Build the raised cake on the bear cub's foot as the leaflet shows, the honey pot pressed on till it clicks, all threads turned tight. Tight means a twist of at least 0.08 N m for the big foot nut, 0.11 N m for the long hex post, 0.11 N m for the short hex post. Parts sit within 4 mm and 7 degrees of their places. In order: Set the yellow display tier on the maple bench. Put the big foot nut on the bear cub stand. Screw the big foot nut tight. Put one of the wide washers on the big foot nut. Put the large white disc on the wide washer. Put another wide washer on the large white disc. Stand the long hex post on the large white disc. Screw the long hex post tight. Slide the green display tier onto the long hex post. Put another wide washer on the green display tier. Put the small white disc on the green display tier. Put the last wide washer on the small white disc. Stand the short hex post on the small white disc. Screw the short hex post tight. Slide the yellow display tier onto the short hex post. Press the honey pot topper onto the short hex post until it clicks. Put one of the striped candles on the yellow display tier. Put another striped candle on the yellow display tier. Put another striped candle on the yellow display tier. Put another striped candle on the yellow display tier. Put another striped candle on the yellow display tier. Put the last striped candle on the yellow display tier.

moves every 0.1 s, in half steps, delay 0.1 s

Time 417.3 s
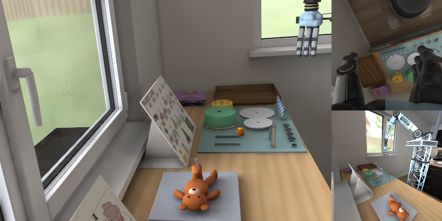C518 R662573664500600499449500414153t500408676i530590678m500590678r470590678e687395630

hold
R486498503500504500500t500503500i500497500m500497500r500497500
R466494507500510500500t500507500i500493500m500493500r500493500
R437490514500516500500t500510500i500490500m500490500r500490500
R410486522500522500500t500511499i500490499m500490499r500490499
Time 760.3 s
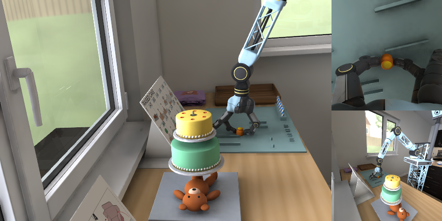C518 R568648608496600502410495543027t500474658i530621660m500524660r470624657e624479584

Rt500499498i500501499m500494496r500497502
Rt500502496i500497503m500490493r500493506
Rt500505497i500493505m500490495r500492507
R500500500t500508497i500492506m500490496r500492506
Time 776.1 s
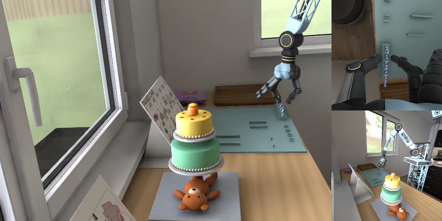C518 R627628646492600502402492518021t500477676i530622660m500521678r470621660e670456609

R499540498
R502530499
R500520500
hold
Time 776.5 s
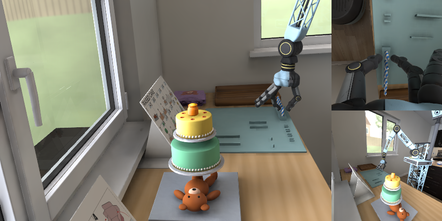C518 R626635645492600502402492518021t500477676i530622660m500521678r470621660e667461613

hold
hold
R500500500
Rt500502500i500503497m500499500r500504497
Rt500505500m500495500
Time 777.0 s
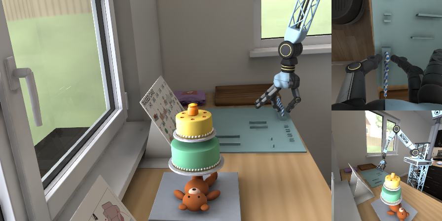C518 R626636645492600502402492518021t500477676i530622660m500521678r470621660e667461613

hold
Rt500505500m500495500
Rt500505500m500495500
Rt500505500m500495500
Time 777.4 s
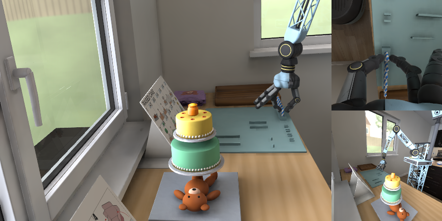C518 R626636645492600502402492518011t500482676i530621660m500516678r470625657e667461613

Rt500501499m500498499
Rt500503498i500502498m500494497r500497502
Rt500506497i500498502m500489495r500493506
Rt500507497i500494505m500489495r500493506
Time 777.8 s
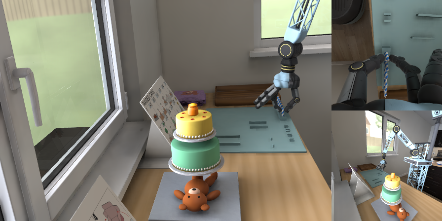C518 R626636645492600502402492518009t500483676i530620661m500515678r470623658e667461613

Ri500492506m500489496r500492506
Ri500492506r500492506
Ri500493505r500492506
Ri500494504r500492505
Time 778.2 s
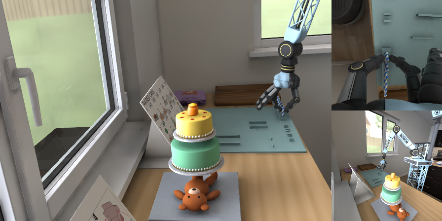C518 R626636645492600502402492518008t500483675i530612667m500514677r470614666e667461613

Ri500495503r500492505
R500498500r500492505
R500488500i500496502r500492505
R500476500i500496502r500492504
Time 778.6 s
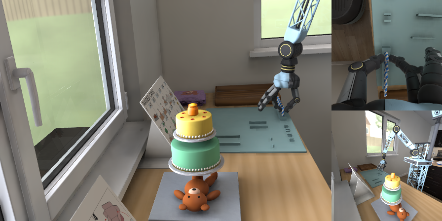C518 R626636645492600502402492518008t500483675i530606671m500514678r470604672e667460613

R499466498i500495502r500495502
R496460495i500495502r500497501
R478454476i500495502r500496501
R460450451i500494503
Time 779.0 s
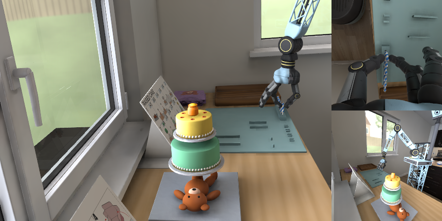C518 R626629645492600502402492518008t500483675i530600674m500514678r470598675e669455607

R442452432500498500500
R434458423
R430462420
R430462418
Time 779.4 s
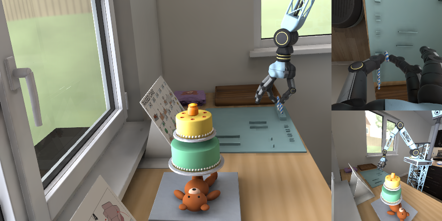C518 R614619631491600502402491517007t500483675i530595676m500514678r470594676e665449593

R432462419
R433462421e477482434
R430464420498500501500e477484436
R430462418
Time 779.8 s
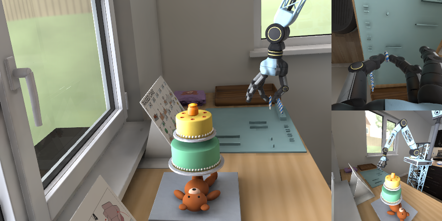C518 R600611614492600502402491517007t500483675i530595677m500514678r470594676e660445579

R430462420
R431462422
R432462419
R432462419
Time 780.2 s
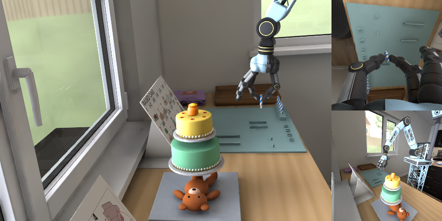C518 R586604597492600502402491517007t500483675i530595677m500514678r470594676e657443567

R432462419
R431464422
R431464422
R432462419
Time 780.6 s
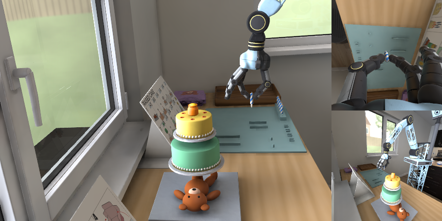C518 R572596580492600502402491517007t500483675i530595677m500514678r470594676e654442558

R432462419498498501500
R432462419
R431462422
R430462420
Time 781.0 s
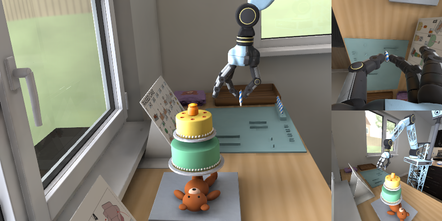C518 R558588564492600501402492517007t500483675i530595677m500514678r470594676e650444550

R432462419
R433464421
R433464421
R431462422
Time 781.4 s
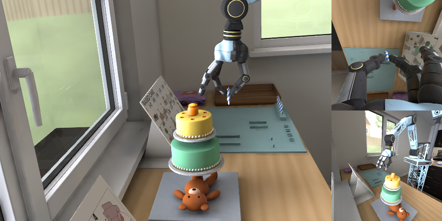C518 R544580547492600501402492517007t500483675i530595677m500514678r470594676e645447543

R432462419
R432462419
R432462419
R431464422
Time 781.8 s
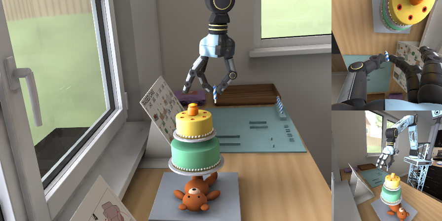C518 R529572530492600502402492517007t500483675i530595677m500514678r470594676e638453536

R433466421
R436474424
R453496445
R473520468
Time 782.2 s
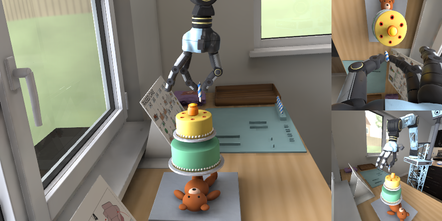C518 R516566514492600502402492517007t500483675i530595677m500514678r470594676e629461529

R489522489
R497508497
hold
hold
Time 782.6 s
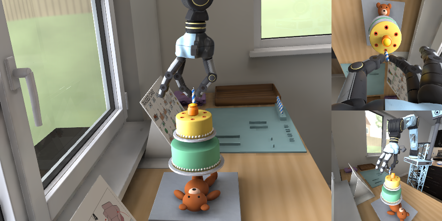C518 R513569511492600502402491517007t500483675i530595677m500514678r470594676e628463528

hold
hold
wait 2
R500508500
R498516501499500498500
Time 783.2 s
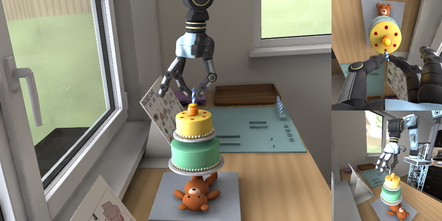C518 R513569512491600501402491517007t500483675i530595677m500514678r470594676e628463528

R498520501
R498516501
R502512499
R502514499
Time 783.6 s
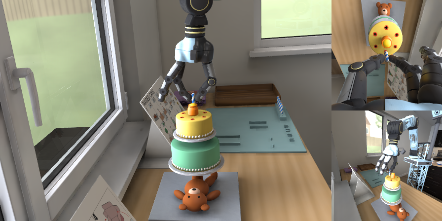C518 R513573512492600501402492517007t500483675i530595677m500514678r470594676e626464528

R500518500
R500516500
hold
hold
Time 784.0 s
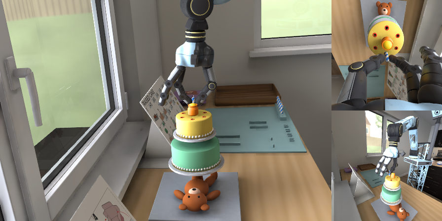C518 R513576511492600501402492517007t500483675i530595677m500514677r470594676e625465528

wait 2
Rt500503499m500495498
Rt500499500m500499500
Rm500501500
Rt500499500
R500502500t500499500m500501500
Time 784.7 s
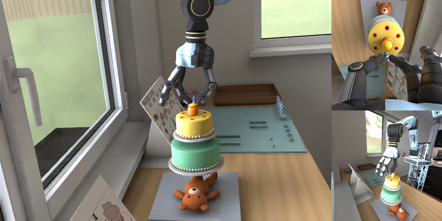C518 R513576511492600501402492517010t500482676i530595677m500516678r470594676e626465528

Rt500499500i500502499m500502500r500502499
Rt500496500i500504498m500504500r500504498
hold
Ri500512493r500512494
